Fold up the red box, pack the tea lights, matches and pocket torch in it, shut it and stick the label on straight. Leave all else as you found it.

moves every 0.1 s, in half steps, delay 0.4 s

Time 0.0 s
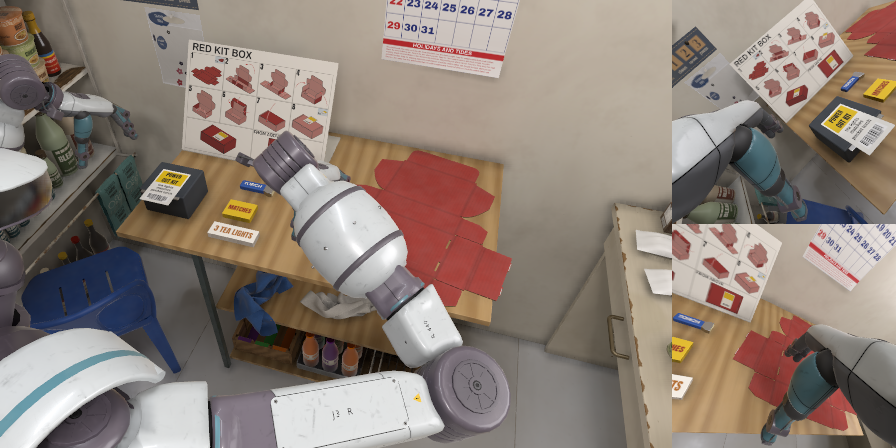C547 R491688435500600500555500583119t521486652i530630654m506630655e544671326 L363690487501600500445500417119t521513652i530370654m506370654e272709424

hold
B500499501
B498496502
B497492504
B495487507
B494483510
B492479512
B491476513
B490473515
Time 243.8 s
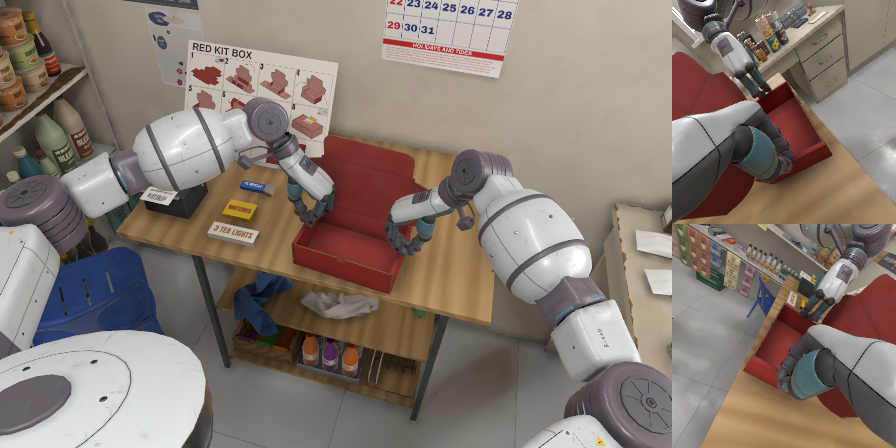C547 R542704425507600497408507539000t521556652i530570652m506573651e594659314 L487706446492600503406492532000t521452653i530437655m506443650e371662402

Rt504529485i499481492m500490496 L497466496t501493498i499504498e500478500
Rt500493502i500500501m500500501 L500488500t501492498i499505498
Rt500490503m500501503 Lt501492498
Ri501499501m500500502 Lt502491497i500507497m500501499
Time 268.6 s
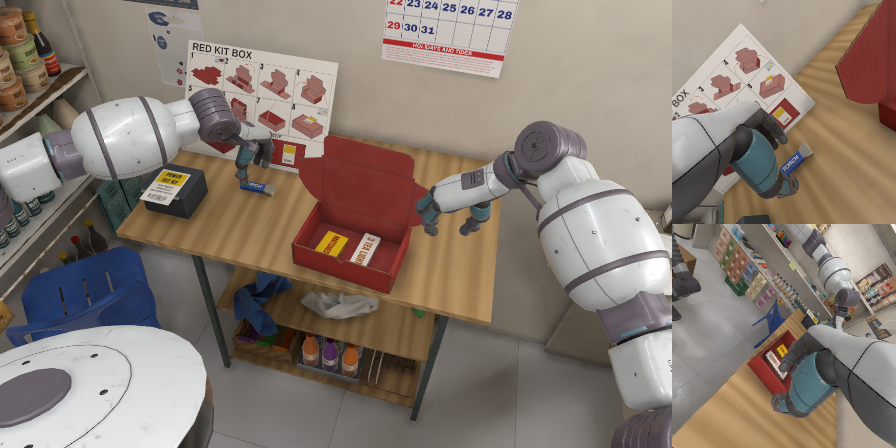C547 R556675414503597524401500511040t521527654i530588655m506588655e602652298 L451703486489599503461499408060t521482653i530402655m506402654e351645397

hold
L501544498502502501500t500498500i500502500m500502500e498510499
L502586496t500499500i500501500m500501500e501532503
L499592497t500496500i500503500m500501500e501538503
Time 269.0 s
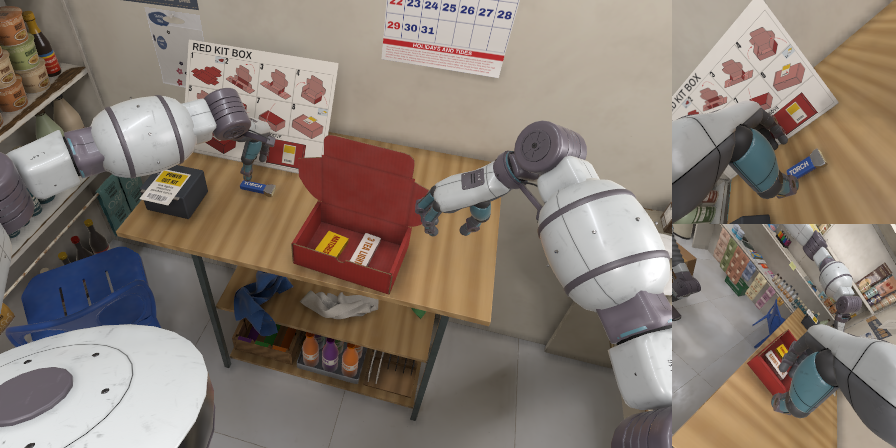C547 R556675414503597524401500511040t521527654i530588655m506588655e602652298 L450705492487599503475499403060t521482653i530402655m506402654e355645398

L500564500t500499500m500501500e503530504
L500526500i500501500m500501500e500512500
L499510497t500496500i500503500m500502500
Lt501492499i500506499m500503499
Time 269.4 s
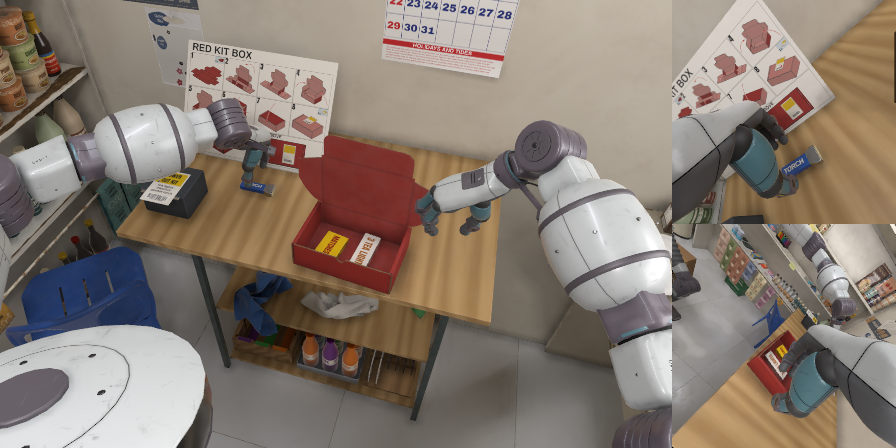C547 R556675413503597524401500511040t521527654i530588655m506588655e602652298 L450718491486599503474500404057t521481653i530404655m506403654e355650398

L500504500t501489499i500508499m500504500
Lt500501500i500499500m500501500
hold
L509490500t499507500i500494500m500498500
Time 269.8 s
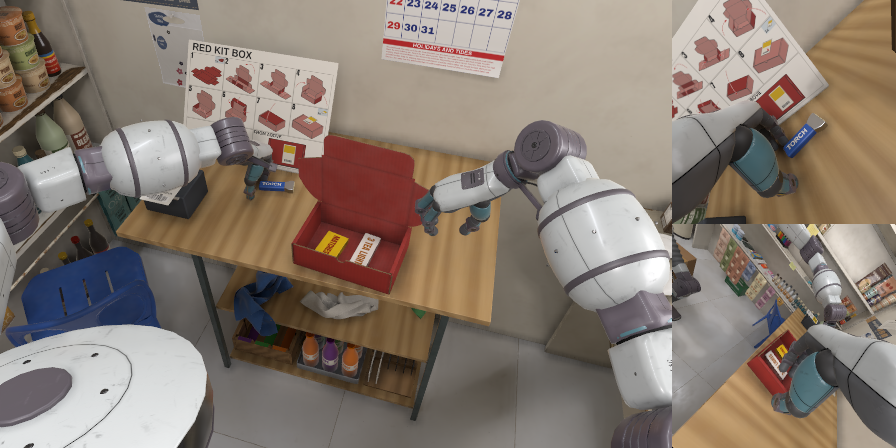C547 R556675413503597524401500511040t521527654i530588655m506588655e602652298 L450721491487599504474500404049t522476653i530407655m506406654e355652398

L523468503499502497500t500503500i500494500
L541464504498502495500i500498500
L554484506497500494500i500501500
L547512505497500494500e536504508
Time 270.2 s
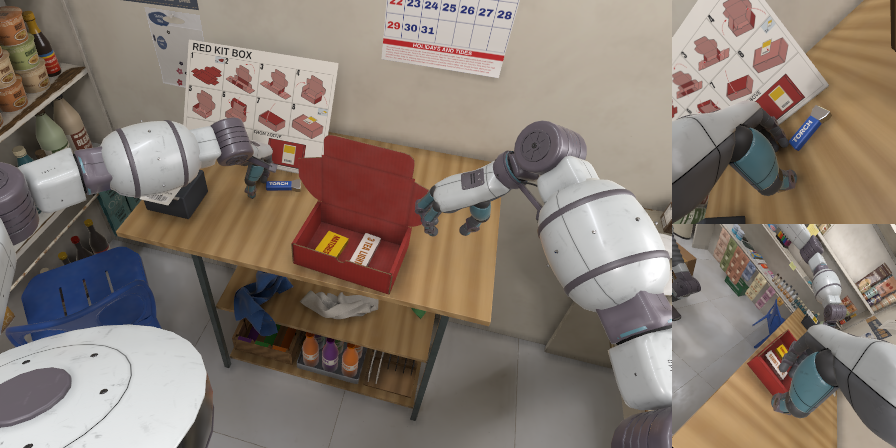C547 R556675413503597524401500511040t521527654i530588655m506588655e602652298 L450721491487599504474500404050t521477653i530407654m506406654e355652398

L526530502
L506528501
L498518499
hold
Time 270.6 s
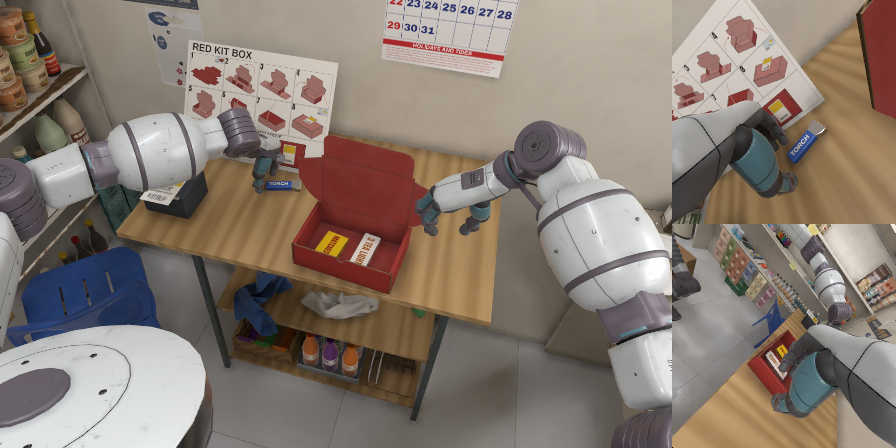C547 R556675413503597524401500511040t521527654i530588655m506588655e602652298 L460718492491600502473499404052t522478653i530405654m506406654e362651400

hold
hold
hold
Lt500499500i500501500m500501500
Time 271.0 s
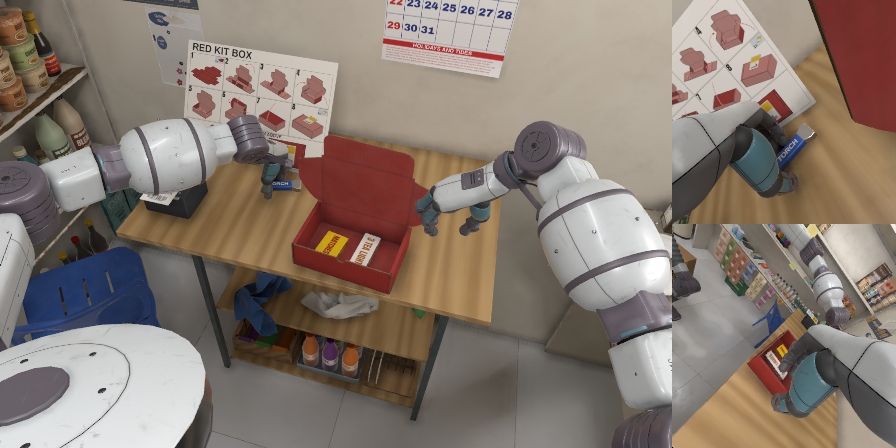C547 R556675414503597524401500511040t521527654i530588655m506588655e602652298 L461721492491600502473499404052t522478653i530406654m506406654e363653400

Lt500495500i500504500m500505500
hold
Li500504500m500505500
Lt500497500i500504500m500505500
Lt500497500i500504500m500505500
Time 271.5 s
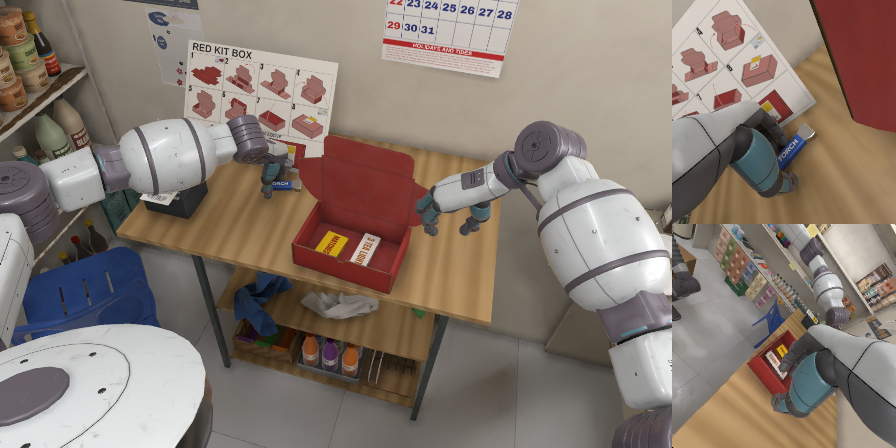C547 R556675414503597524401500511040t521527654i530588655m506588655e602652298 L461721492492600502473499404049t522477653i530407654m506407654e363653400

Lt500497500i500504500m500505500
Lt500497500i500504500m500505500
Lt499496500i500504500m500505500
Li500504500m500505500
